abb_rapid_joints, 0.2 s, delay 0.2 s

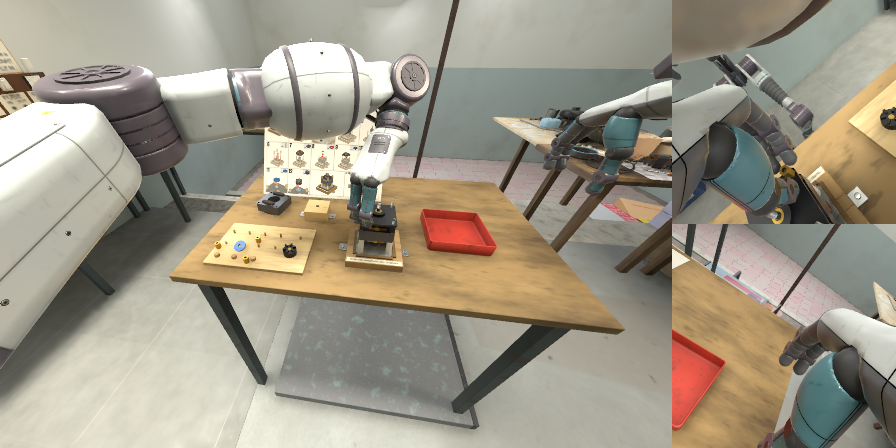R joints -12 105 64 108 83 -71 37, 727 -449 219, -1 0 -100, 100 -5 -1, 90, tips 22 3 153, 34 113 155, 9 113 154. L joints 136 16 -92 82 130 -114 -122, 667 -27 139, 0 0 -100, 96 -27 0, 15, tips 21 -41 153, 33 -76 154, 8 -76 154. Torso joints 276. Base. Head 4 38. Camera 265 6 417, 79 6 -61, 7 -100 0
T_ROB_R: MoveAbsJ [-12.3,105.1,64.2,108.2,82.8,-70.6,36.9], vmax, fine, tool0;
T_ROB_R: g_MoveTo 89.8;
T_ROB_R: Set_thumb [21.6,2.9,153.3];
T_ROB_R: Set_index [33.9,113.2,154.7];
T_ROB_R: Set_middle [9.4,112.9,154.3];
T_ROB_L: MoveAbsJ [136.2,16.1,-92.3,82.4,129.9,-114.2,-122.4], vmax, fine, tool0;
T_ROB_L: g_MoveTo 15.0;
T_ROB_L: Set_thumb [21.2,-40.5,153.1];
T_ROB_L: Set_index [33.3,-75.6,154.5];
T_ROB_L: Set_middle [8.4,-76.2,153.9];
Set_torso [275.8];
Set_base [0.0,0.0,0.0];
Set_head [4.3,37.9];

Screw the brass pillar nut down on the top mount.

T_ROB_R: MoveAbsJ [-12.5,105.0,64.0,108.3,82.6,-70.4,36.9], vmax, fine, tool0;
T_ROB_R: g_MoveTo 90.2;
T_ROB_R: Set_thumb [21.6,2.5,153.2];
T_ROB_R: Set_index [33.8,113.5,154.7];
T_ROB_R: Set_middle [9.4,113.1,154.3];
T_ROB_L: MoveAbsJ [138.7,27.1,-95.9,89.4,137.6,-85.8,-83.9], vmax, fine, tool0;
T_ROB_L: g_MoveTo 14.6;
T_ROB_L: Set_thumb [21.4,-40.5,153.2];
T_ROB_L: Set_index [33.2,-75.9,154.5];
T_ROB_L: Set_middle [8.4,-76.7,154.0];
Set_torso [278.0];
Set_base [0.0,-0.1,0.0];
